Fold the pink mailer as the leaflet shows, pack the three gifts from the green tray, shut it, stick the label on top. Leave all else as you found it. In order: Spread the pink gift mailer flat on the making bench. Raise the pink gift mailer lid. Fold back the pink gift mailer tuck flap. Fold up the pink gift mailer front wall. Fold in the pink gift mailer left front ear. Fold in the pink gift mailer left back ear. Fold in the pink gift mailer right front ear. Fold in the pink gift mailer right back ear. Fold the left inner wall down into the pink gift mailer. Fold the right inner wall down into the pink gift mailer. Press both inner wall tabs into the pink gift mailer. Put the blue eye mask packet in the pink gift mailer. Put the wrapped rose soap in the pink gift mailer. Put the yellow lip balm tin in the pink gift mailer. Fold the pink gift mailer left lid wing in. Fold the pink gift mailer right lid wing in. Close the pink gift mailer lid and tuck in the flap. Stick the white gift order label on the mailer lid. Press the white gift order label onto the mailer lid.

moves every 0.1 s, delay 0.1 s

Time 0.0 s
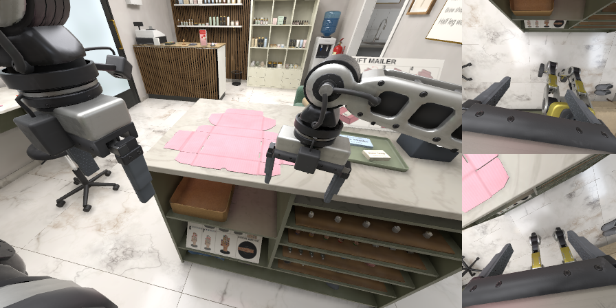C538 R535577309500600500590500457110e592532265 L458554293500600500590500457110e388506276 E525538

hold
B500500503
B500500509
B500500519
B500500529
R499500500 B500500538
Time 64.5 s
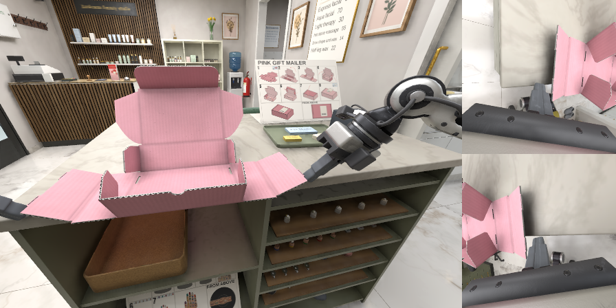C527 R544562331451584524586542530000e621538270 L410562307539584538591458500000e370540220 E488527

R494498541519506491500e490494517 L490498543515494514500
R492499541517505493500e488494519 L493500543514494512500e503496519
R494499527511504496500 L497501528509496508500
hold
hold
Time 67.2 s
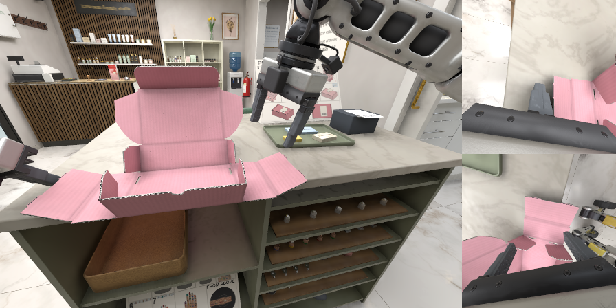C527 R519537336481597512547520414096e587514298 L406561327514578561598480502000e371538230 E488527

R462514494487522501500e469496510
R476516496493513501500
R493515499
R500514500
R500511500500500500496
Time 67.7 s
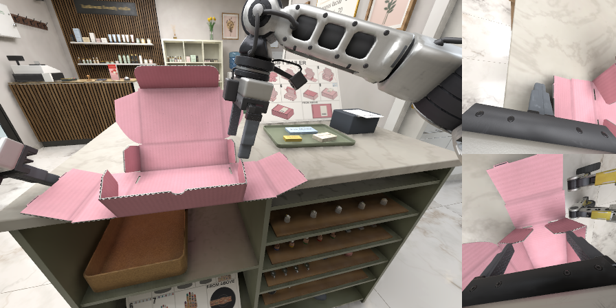C527 R504544333481598498517502401106e575513303 L406561327514578561598480502000e371538230 E488527

R500507499500500500500
R501506499500500500486
hold
R501506500501500500486
R500507499
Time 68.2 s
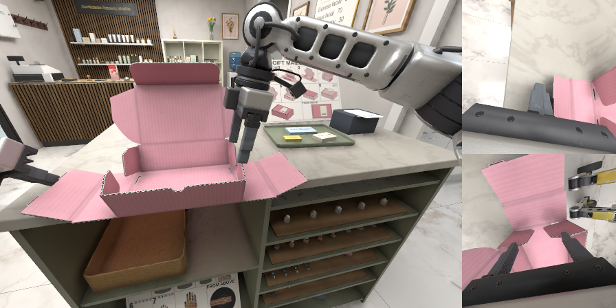C527 R504546333481598499516502401087e576514303 L406561327514578561598480502000e371538230 E488527

R500507499500500500487
R500508499
R501507499500500499487
R501509499499500499500
R501508499499500499492
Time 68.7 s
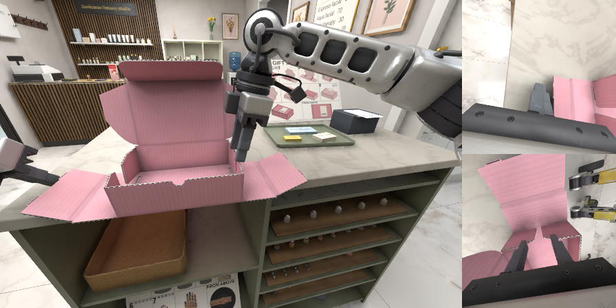C527 R504548333480598500516503401045e577515303 L406561327514578561598480502000e371538230 E488527

R501508499
R501507499
hold
R500506500499499499500
hold
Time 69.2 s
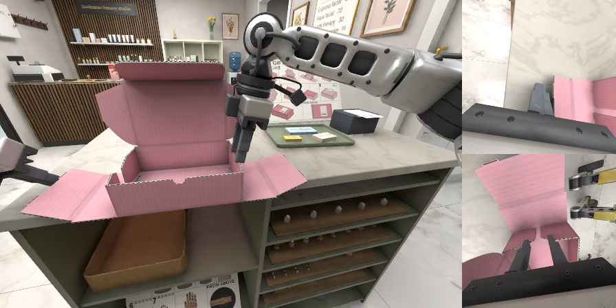C527 R504549332480598499516503401036e578516303 L406561327514578561598480502000e371538230 E488527

hold
L506503504
L513503506500500501500
L517489506
L518474505
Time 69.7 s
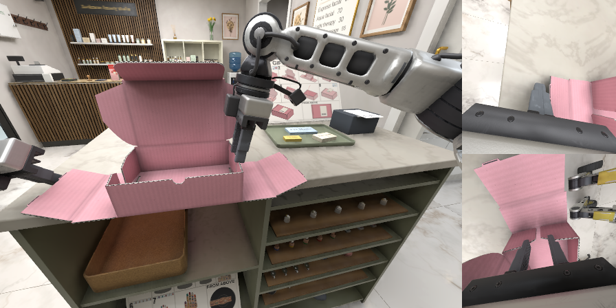C527 R504549333481598499516502401036e577516303 L408562328514578561598481502000e372538232 E488527

L523471505
L526477505499500500500
L528485505497501499500
L528492505494501498500
L522500505491501497500
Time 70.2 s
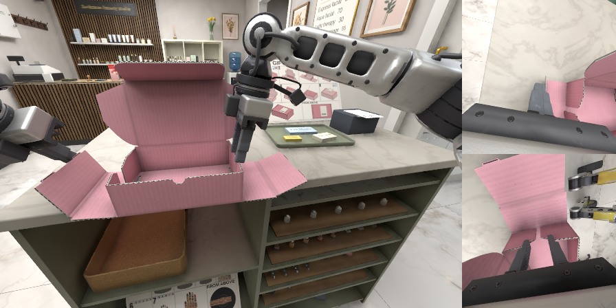C527 R504549333481598499516502401036e577516303 L420550330514579559598481502000e375533243 E488527

L514510503490500498500
L503528501489499501500
L497539500490497505500
L498520500494496506500
L504494501499497506500
